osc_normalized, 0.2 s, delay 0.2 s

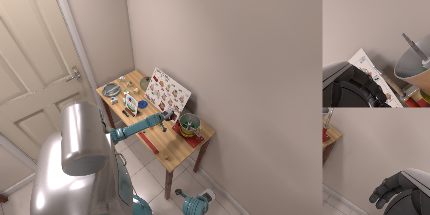R 458 -164 291, -2 2 -100, 95 32 -2, 40, tips 16 20 124, 24 75 125, 7 75 125. L 487 430 172, 34 25 -91, -74 -53 -42, 8, tips 16 -35 124, 24 -59 125, 7 -58 125. Base. Camera 211 -335 1211, 17 64 -75, 97 -25 0

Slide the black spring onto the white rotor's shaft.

[0.000, 0.000, 0.000, 0.000, 0.000, 0.000, 0.16, 0.000, 0.000, 0.000, 0.000, 0.000, 0.000, 0.000, 0.000, 0.000, 0.206, -0.096, 0.149, -0.067, 0.130, -0.143, 1.00, 0.000, 0.000, 0.000, 0.000, 0.000, 0.000, 0.000, 0.000, 0.000, 0.000, 0.000, 0.000]
